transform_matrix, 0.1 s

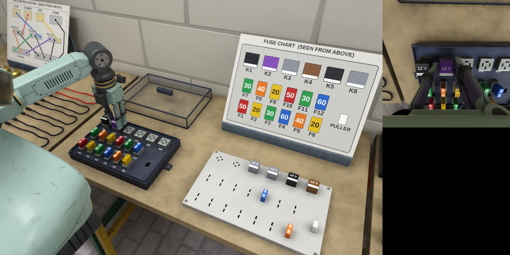R 621 211 53, 0 0 -100, 2 -100 0, 32. Base. Camera 80 -411 675, 65 39 -65, 47 -88 -5
matrix: 1.000 0.019 0.001 0.621 0.019 -1.000 -0.001 0.211 0.001 0.001 -1.000 0.053; gripper: 0.032
base: 0.000 0.000 0.000

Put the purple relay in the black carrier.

matrix: 1.000 0.019 0.000 0.621 0.019 -1.000 -0.001 0.211 0.000 0.001 -1.000 0.053; gripper: 0.042
